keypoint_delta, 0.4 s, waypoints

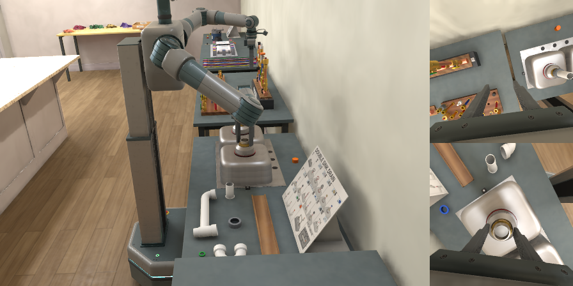R 117 802 1748, 0 100 0, -76 0 65, 67. L 204 558 2350, 0 100 0, -10 0 -99, 67. Base. Camera 984, -2 42 91, 100 4 0

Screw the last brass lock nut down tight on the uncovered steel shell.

R501500500515500585483499416 L500500500500500500500500500 B500500500
